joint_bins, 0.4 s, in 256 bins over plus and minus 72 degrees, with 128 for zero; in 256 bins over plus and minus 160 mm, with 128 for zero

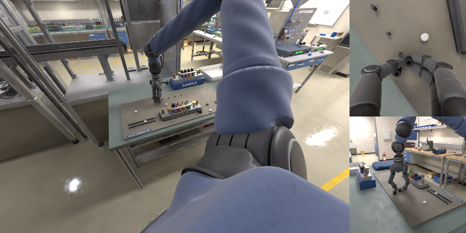R joints -41 132 15 104 -50 21 9, 709 -551 37, 0 0 -100, -56 83 0, 21, tips 0 -23 176, 15 21 178, -15 21 178. Torso joints 596. Base. Head -48 44. Camera 110 -69 585, 48 -53 -70, -74 -67 0

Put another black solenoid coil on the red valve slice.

128 128 128 128 128 128 128 12 128 132 128 128 124 128 128 124 128 128 128 128 128 128 128
